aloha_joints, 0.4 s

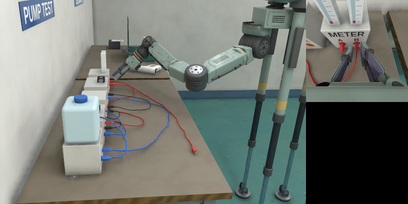R joints -39 70 77 102 148 83 -60, 902 -75 64, 72 7 -69, 10 -100 0, 20. Torso joints 569. Base. Camera 668 1424 512, 2 -93 -36, -100 -3 2
[-0.678, 1.228, 1.348, 1.777, 2.580, 1.454, -1.055, 0.17, 0.569, 0.000, 0.000, 0.000]

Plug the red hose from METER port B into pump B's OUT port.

[-0.836, 1.234, 1.349, 2.013, 2.577, 1.633, -1.214, 0.17, 0.568, 0.000, 0.000, 0.000]
